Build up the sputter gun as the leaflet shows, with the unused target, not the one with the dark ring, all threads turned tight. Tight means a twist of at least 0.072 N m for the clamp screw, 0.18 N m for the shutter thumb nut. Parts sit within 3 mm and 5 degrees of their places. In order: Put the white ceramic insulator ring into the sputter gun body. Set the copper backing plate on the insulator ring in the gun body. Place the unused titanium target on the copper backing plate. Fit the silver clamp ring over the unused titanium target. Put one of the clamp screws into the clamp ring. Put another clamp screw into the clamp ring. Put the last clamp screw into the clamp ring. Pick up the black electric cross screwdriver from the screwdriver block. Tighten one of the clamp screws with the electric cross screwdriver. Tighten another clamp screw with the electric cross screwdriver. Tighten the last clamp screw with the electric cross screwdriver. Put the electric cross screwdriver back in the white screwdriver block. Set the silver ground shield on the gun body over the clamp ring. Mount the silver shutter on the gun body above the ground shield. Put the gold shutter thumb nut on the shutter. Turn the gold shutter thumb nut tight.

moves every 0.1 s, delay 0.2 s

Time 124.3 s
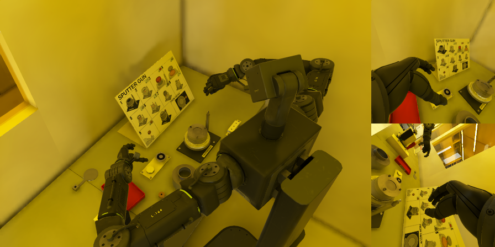C548 R526748522448584515422460451016t513525605i519554605m506554605r492534555l483532550e635709507 L453749433555564553569500428070t512502605i520420606m506420605r492466556l482467550e457700325

R504492517503500507500 L482494433500495500500
L484495432500495500500
L486495432500495500500
L488495432500495499500
L491495431500495499500
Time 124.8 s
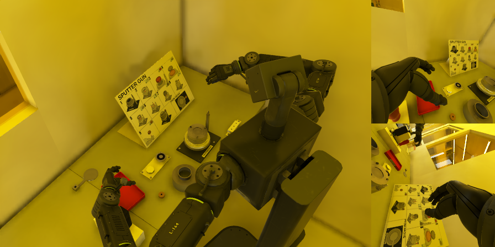C548 R528743532437575519428453448016t513525605i519554605m506554605r492534555l483532550e637710506 L444747406550565558575500434070t512502605i520420606m506420605r492466556l482467550e476697307

L493496431500495499500
L495505434500495500500
L496517441500495500500
L498535458500495500500
L499547475500495500500
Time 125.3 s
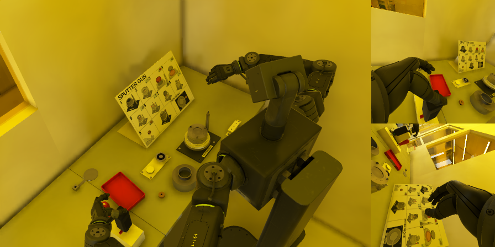C548 R528743532437575519428453448016t513525605i519554605m506554605r492534555l483532550e637710506 L440746378545564562581500441070t512502605i520420606m506420605r492466556l482467550e496700298

L500546490499496500500
L501537496499497500500
L501522499
hold
hold
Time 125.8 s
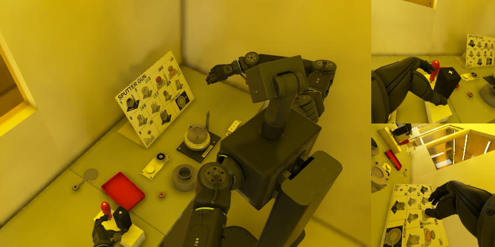C548 R528743532437575519428453448016t513525605i519554605m506554605r492534555l483532550e637710506 L439762370541564565584500446070t512502605i520420606m506420605r492466556l482467550e501707297

hold
hold
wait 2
L504507505500501500500
L508514510500502500500
L510518514
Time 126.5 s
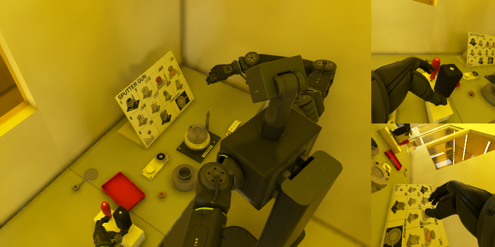C548 R528743532437575519428453448016t513525605i519554605m506554605r492534555l483532550e637710506 L439764370541564565584500446070t512502605i520420606m506420605r492466556l482467550e501708297

L510517514500502500500
L509514512
L508510510
L505506506
L503503503
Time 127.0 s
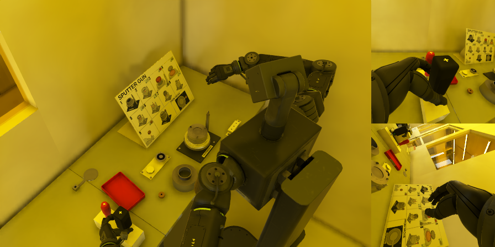C548 R528743532437575519428453448016t513525605i519554605m506554605r492534555l483532550e637710506 L443771375543564564583500444070t512502605i520420606m506420605r492466556l482467550e499711298

hold
Lt500498500i500502500m500503500
Lt500496500i500504500m500505500
hold
Lt500496500i500504500m500505500
Lt500496500i500504500m500505500
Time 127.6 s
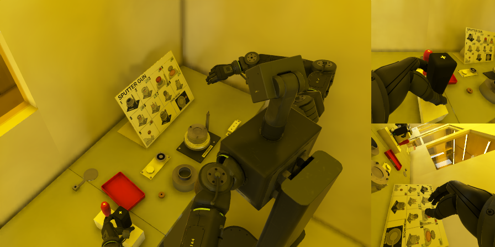C548 R528743532437575519428453448016t513525605i519554605m506554605r492534555l483532550e637710506 L444773376543564564583500444066t513500605i520421606m506422605r492466556l482467550e498712298

Li500504500m500505500
Lt500496500i500504500m500505500
Lt500496500i500504500m500505500
Li500504500m500505500
Lt500496500i500504500m500505500
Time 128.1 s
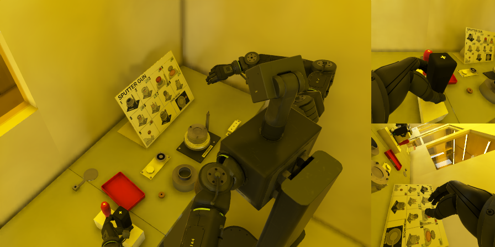C548 R528743532437575519428453448016t513525605i519554605m506554605r492534555l483532550e637710506 L444773376543564563583500444054t513495605i520428606m506430605r492466556l482467550e498712298

Lt500496500i500505500m499500500
Li500505500m500499500
Lt500496500i500505500
Lt500496500i500501500
Lt500496500
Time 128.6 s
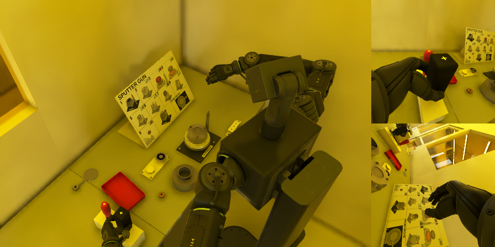C548 R528743532437575519428453448016t513525605i519554605m506554605r492534555l483532550e637710506 L444773376543564563583500444043t513490605i520434606m505433606r492466556l482467550e498712298

Lt500496500
Lt500496499i500504499m500503499
Lt501488498i499508499m500507499r500500498l500500498
Lt501481496i499513498m499511498
Lt502479495i499513498m499510498r500500497l501500498
L501498499t502477494i499514497m499511497l501500498
L501490499r500500498
L501480499r500500498l500500498
